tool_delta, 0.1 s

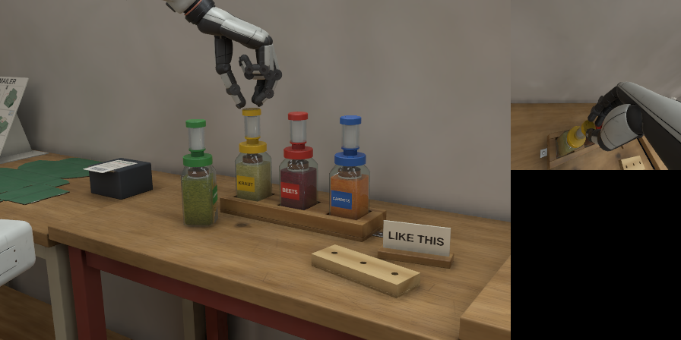R -17 145 1227, 9 100 3, 97 -10 24, 15, tips 22 47 177, 34 83 178, 9 84 178, -14 57 94, -30 55 85. Base. Camera 393, -1 24 97, 100 3 0

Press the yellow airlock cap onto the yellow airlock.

R500500500500500500496t500504500i500498501m500497500r500500500l500500500 B500500500
